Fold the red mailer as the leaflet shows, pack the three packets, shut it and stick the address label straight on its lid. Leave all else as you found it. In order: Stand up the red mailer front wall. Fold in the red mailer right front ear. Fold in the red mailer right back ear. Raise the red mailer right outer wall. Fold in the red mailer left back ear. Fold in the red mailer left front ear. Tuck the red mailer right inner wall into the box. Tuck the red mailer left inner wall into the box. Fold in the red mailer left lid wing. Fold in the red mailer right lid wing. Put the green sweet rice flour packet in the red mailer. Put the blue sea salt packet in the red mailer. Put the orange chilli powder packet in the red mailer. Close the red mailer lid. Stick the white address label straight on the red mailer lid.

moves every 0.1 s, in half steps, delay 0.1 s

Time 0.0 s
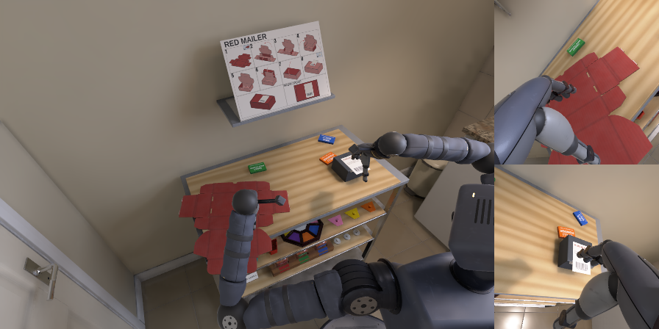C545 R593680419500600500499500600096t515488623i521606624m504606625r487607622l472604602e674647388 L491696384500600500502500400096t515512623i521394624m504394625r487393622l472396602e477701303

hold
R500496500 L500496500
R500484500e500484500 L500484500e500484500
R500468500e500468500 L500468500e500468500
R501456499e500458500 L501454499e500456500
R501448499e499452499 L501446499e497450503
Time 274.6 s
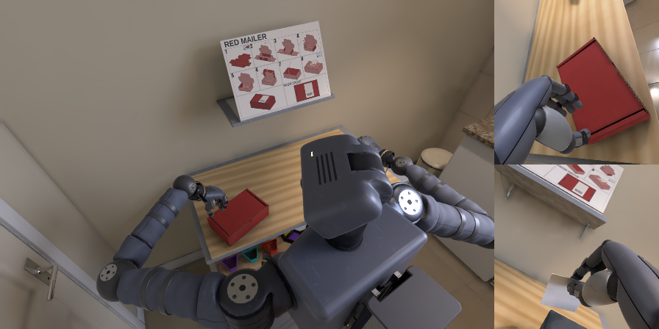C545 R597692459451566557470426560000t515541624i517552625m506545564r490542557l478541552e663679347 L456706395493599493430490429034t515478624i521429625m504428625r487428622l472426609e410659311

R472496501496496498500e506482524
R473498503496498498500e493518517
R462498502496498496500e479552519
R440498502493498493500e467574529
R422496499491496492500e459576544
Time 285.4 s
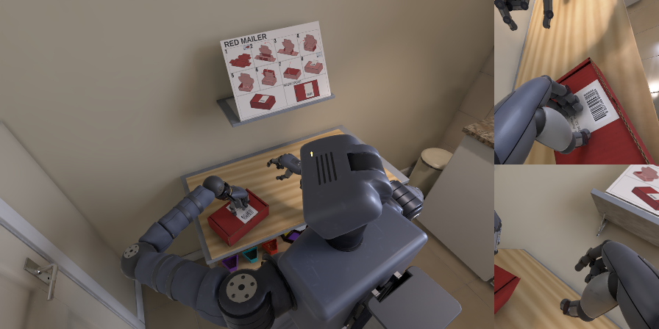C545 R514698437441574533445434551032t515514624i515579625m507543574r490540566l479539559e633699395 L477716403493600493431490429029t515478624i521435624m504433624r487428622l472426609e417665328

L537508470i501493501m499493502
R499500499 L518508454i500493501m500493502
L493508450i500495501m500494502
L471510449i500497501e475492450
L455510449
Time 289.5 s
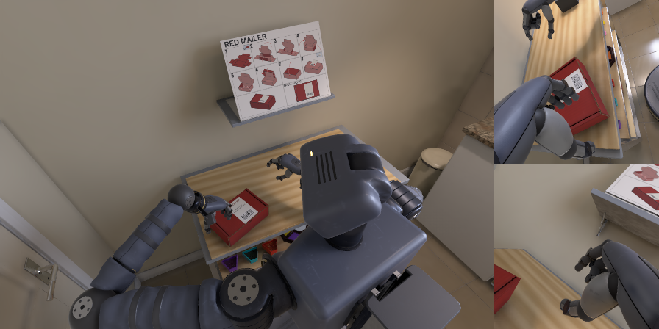C545 R514698437441574532445434551032t515514624i515579625m507543574r490540566l479539559e633699395 L462691371493599492431489429070t515496624i521410625m504410625r487411622l473412609e407652292

hold
hold
hold
hold
hold
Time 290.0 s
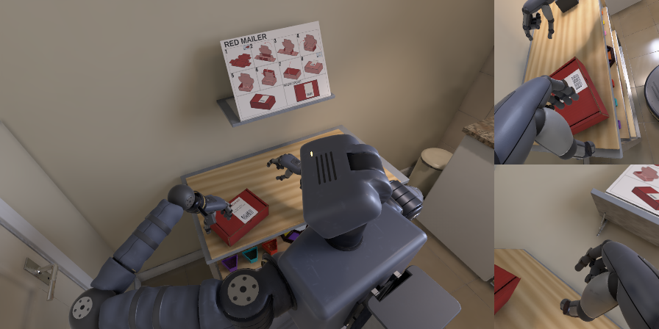C545 R514698437441574532445434551032t515514624i515579625m507543574r490540566l479539559e633699395 L462691371493599492431489429070t515496624i521410625m504410625r487411622l473412609e407652292

done
